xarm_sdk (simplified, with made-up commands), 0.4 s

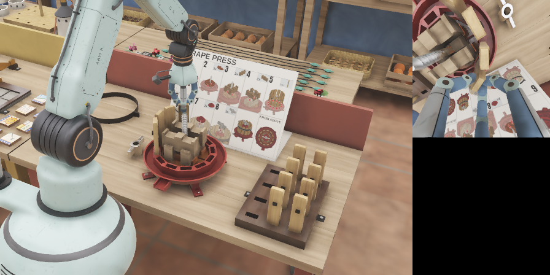R 445 -48 182, 0 -1 -100, 88 48 0, 8, tips 0 -18 146, 7 6 144, -6 6 144. Base. Camera -660 -647 946, 74 35 -58, 44 -90 2
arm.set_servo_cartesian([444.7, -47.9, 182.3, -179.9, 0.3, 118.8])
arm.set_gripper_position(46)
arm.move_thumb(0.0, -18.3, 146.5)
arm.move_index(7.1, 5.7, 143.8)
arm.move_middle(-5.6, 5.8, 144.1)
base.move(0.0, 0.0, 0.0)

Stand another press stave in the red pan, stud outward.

arm.set_servo_cartesian([443.8, -49.1, 197.1, -179.9, 0.3, 118.8])
arm.set_gripper_position(129)
arm.move_thumb(0.0, -27.9, 146.4)
arm.move_index(17.0, 10.8, 144.4)
arm.move_middle(-16.7, 11.4, 144.7)
base.move(-0.1, 0.1, 0.0)
